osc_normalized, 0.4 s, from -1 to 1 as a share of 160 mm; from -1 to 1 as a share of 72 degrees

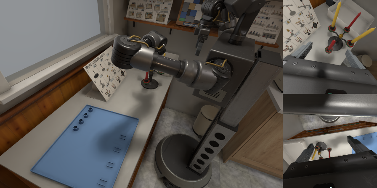R 210 14 462, 0 0 -100, -26 97 0, 110. L 484 71 306, 48 -52 -71, -73 -68 0, 110. Base. Camera 73 863 766, 37 -67 -64, -84 -54 8

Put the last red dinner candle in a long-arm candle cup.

done
